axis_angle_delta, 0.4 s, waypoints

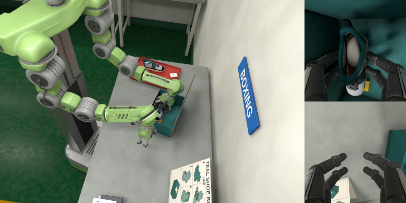R 499 -112 970, 0 0 -100, -1 100 0, 36, tips 18 -26 147, 18 26 147, -18 26 147, -18 -26 147. L 481 211 843, -24 -4 -97, 97 0 -24, 48, tips 18 31 147, 18 -33 147, -18 -31 146, -18 31 146. Base. Camera 667 -595 2014, -18 57 -80, 92 39 7

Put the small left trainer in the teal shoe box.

right position: 0.0 0.0 0.0; gripper: 3.6; thumb: 0.0 0.0 0.0; index: 0.0 0.1 0.0; middle: 0.0 0.0 0.0; ring: 0.0 0.0 0.0
left position: 0.0 0.0 0.0; rotation: 0.96 0.27 0.00 0.1; gripper: 5.8; thumb: 0.0 0.6 -0.1; index: 0.0 -0.4 0.0; middle: 0.0 -0.7 0.0; ring: 0.0 0.6 0.1
base: 0.0 0.0 0.0
